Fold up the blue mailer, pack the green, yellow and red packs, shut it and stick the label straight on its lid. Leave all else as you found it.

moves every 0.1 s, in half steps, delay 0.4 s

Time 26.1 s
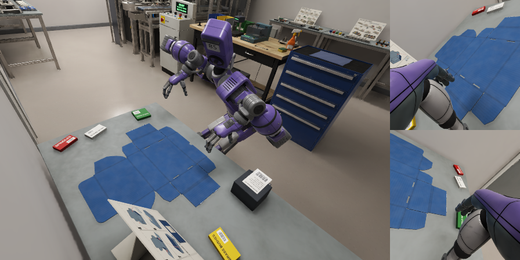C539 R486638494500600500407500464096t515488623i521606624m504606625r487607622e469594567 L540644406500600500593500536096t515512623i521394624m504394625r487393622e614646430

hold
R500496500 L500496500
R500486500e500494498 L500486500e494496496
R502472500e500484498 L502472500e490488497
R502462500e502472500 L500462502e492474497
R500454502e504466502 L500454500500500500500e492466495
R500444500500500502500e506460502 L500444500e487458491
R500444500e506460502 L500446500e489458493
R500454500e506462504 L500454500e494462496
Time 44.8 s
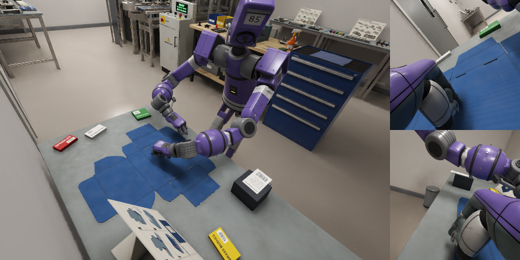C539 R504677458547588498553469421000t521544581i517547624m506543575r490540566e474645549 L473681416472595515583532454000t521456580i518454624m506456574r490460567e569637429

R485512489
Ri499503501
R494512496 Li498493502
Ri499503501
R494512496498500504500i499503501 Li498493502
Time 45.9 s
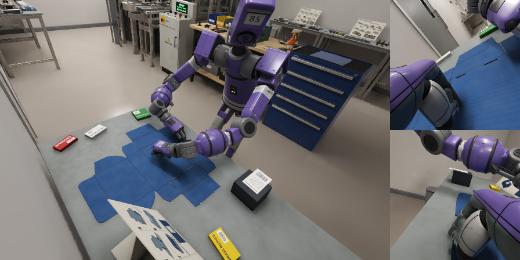C539 R502681456548588497553468421000t521544581i517546624m506543575r490540566e475647546 L473681416471595515583532455000t521456580i517453624m506456574r490460567e570637429

R494510500474502530500i499506502 Li499497501
R494510498474500530500
R494512498474500530500
R494514496474502530500i498506502 Li499498500
R492514497472502530500 L501526510i499499500
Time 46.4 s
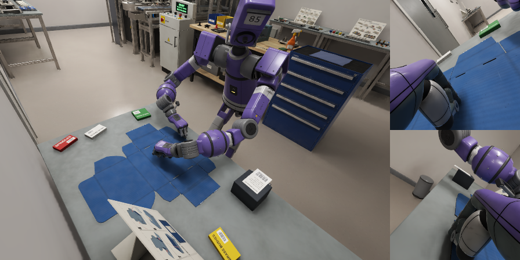C539 R503681456525594476561465429000t521544581i518546624m506543575r490540566e476647556 L474681416471595514583533455000t521456580i517450625m506456574r490460567e571638429

R492514497472500530500 Li499498500
R492514495474500530500 Li500501500
R492514495474502530500
R494514495474502530500 Li500502500
R494512495478500528500 Li500501500
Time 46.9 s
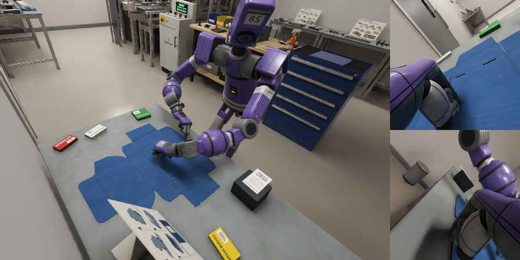C539 R503681457501588453570466437000t521544581i517548625m506543575r490540566e479647566 L474681417471595514583533455000t521456580i517448625m506456574r490460567e571638429

R489506491487500519500 Li500502499
R487496487i499503501 Li500503499
R483480483498502502500 Li500503499
R478462480500502498500i499501500
R470452474509500489500
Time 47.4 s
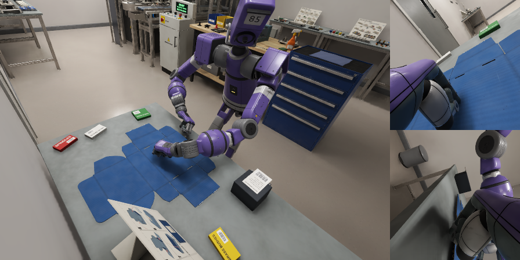C539 R503681457480572434578470445000t521544581i517549625m506543575r490540566e484648573 L474681417471594515583533455000t521456580i517448626m506456574r490460567e571638429

R463452467518500478500 Li500503499
R457456461524502474500
R452462458524502474500i500499500
R446470454526500472500 Li500503499
R444480450526500472500i500498499
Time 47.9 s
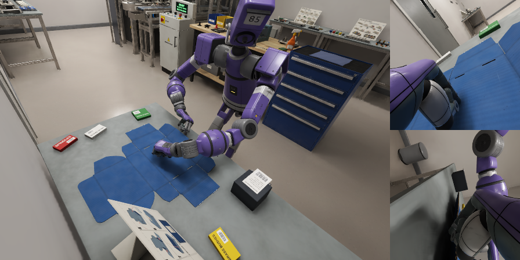C539 R500676454481573435578471444000t521544581i517549625m506543575r490540566e481647570 L474681417471595515583533455000t521456580i517450625m506456574r490460567e571638429

R442494449524500472500i499500500 Li500504499
R442506449524502474500
R444520452524502474500i499502501 Li501505499
R455530460524502474500i499500500 Li501506498
R470526472517500483500
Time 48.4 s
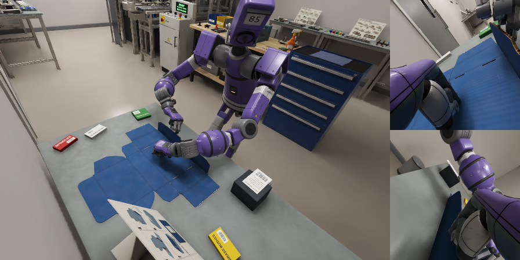C539 R489668444501589454570467437000t521544581i517549625m506543575r490540566e472643551 L474681417471595515583533455000t521456580i517450625m506456574r490460567e571638429

R481516487508504495500i499501500
R499488508504518502500
R517458531502534502500 Li501506498
R530442554500540502500i499502501
R532446570500538500500i499503501
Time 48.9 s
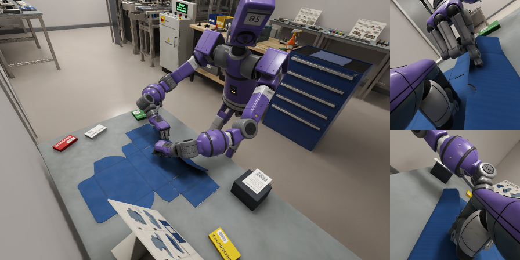C539 R479671434523594473563465430000t521544581i517547624m506543575r490540566e471641531 L474681417471594514583533455000t521456580i517450625m506456574r490460567e571638429

R522458578500538500500 Li501506498
R511470585502538500500i500498499
R493486591502538500500
R477502588502538498500 Li501505498
R470522579502536498500i500497499
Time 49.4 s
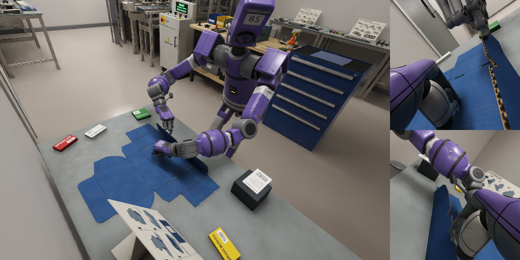C539 R484661445514594470542467415000t521544581i517550625m506543575r490540566e468639550 L474681417471594515583533455000t521456580i517451625m506456574r490460567e571638429

R467542567502536500500
R475560538502534500500 Li501504498
R481570514502532500500
R490548499502520502500
R496518498502508502500 Li500503499
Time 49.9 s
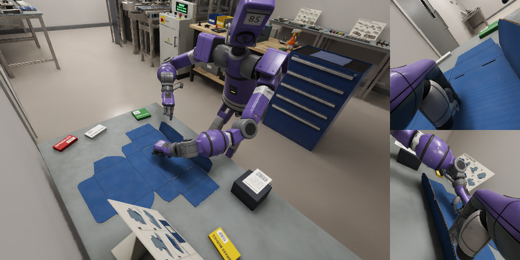C539 R481659468503595468509468406000t521544581i517548624m506543575r490540566e470629580 L473681417471594515583533455000t521456580i517452624m506456574r490460567e571638429

Li500502499
hold
R500502498 Li500502499
Li500501499
R500502498
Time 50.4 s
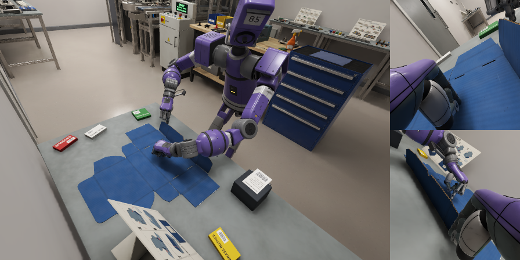C539 R476671473496595469488469406000t521544581i518546624m506543575r490540566e479635585 L473681417471594515583533455000t521456580i517452624m506456574r490460567e571638429

R500502496 Li500500499
hold
Li500499500
hold
Li500499500
R488498495 Li500498500
R467492489
